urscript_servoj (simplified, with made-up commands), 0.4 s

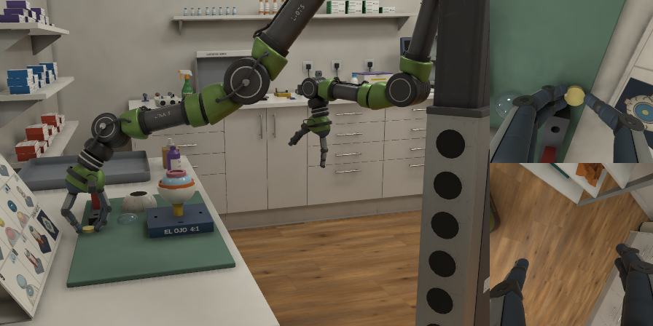R joints 0 7 88 0 -110 0, 538 -221 59, 42 0 -91, 91 0 42, 126, tips 0 -75 146, 12 74 147, -12 74 147. L joints 40 30 47 -25 -44 -140, 525 640 29, 0 -1 -100, 38 93 -1, 24, tips 0 27 145, 12 -14 147, -12 -13 147. Torso joints 789. Base. Camera -560 1181 448, 69 -68 -23, -71 -71 -2
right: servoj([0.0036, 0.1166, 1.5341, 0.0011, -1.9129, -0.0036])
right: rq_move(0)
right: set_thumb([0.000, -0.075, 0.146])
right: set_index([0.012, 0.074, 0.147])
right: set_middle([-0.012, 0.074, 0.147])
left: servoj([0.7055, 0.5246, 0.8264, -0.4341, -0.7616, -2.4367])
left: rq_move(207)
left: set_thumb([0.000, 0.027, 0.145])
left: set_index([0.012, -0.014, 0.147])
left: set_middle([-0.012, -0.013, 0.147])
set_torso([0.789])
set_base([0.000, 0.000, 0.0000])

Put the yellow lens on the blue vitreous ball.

right: servoj([0.0041, 0.1159, 1.5351, 0.0012, -1.9129, -0.0041])
left: servoj([0.7016, 0.4732, 1.0058, -0.4002, -0.8884, -2.4819])
left: rq_move(238)
left: set_thumb([0.000, 0.022, 0.144])
left: set_index([0.012, -0.009, 0.145])
left: set_middle([-0.012, -0.008, 0.145])
set_base([0.000, 0.000, -0.0004])
